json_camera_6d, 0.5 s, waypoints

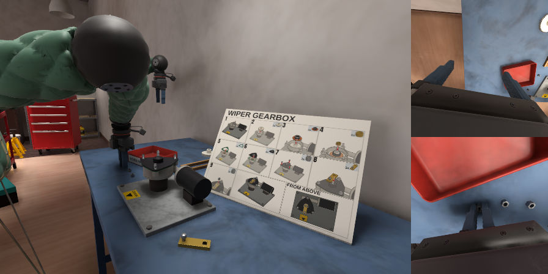R -343 115 842, -3 98 22, 74 17 -65, 12. L -262 -209 1169, -3 98 22, 44 21 -87, 110. Camera 1183, 3 -98 -22
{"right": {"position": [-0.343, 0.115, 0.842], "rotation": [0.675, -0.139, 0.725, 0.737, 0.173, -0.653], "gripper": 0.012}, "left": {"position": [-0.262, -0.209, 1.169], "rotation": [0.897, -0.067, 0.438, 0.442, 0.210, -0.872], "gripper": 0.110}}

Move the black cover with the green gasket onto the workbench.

{"right": {"position": [-0.344, 0.117, 0.843], "rotation": [0.675, -0.137, 0.725, 0.737, 0.172, -0.654], "gripper": 0.024}, "left": {"position": [-0.261, -0.209, 1.170], "rotation": [0.897, -0.069, 0.437, 0.442, 0.210, -0.872], "gripper": 0.110}}
